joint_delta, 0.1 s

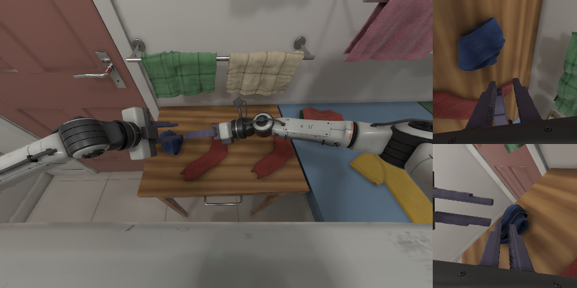R joints 67 33 -96 95 -44 16 -25, 467 95 902, 14 92 -37, 62 -37 -69, 14. L joints 38 62 -53 136 38 -60 161, 463 148 931, 62 -38 -69, 77 14 62, 31. Torso joints 371. Base. Head 0 56. Camera 141 0 1328, 56 0 -83, 0 -100 0

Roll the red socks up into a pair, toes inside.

R501500500500500500501500 L544510496513558475477500 B500500500 E500499
